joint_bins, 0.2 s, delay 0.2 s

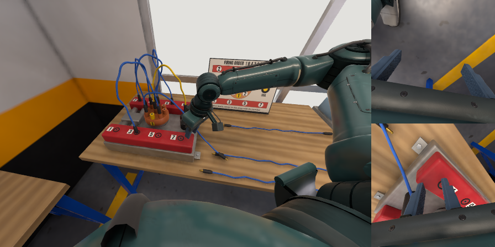R joints 109 51 -112 122 90 -67 43, 413 -163 958, 16 14 -98, -46 88 5, 30. L joints 4 45 -96 60 -2 -14 96, 53 376 425, -1 -2 -100, 1 100 -2, 110. Torso joints 385. Base. Head -20 43. Camera 107 -28 1318, 69 -25 -68, -34 -94 0

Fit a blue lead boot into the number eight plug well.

121 129 113 118 128 110 100 70 128 128 128 127 128 128 128 255 128 128 128 128 128 128
